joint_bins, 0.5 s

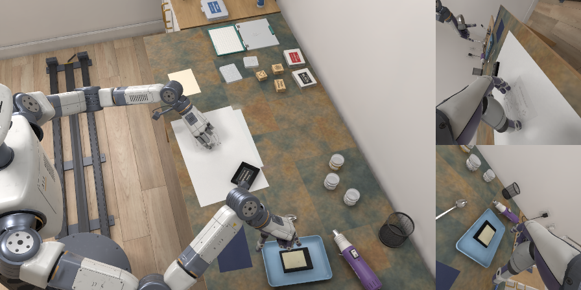R joints 68 29 -49 72 25 -88 25, 723 -302 147, -4 -34 -94, 99 -12 0, 72, tips 15 -13 123, 15 106 124, 6 43 74, -10 40 66, -21 39 60. L joints 36 39 -30 87 73 -61 -73, 637 230 16, 48 3 -87, -15 99 -5, 74, tips 15 -2 124, 24 -91 125, 6 -91 125, -10 -40 66, -21 -39 60. Torso joints 590. Base. Camera 433 -726 1321, 15 57 -81, 97 -26 -1

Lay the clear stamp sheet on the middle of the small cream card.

128 128 128 128 128 128 128 192 128 128 128 128 128 128 128 128 128 128 128 128 128 128 128 128 128 128 128 128 128 128 137 129 121 128 128 131 128 128 131 127 128 128 126 128 128 125 128 128 128 128
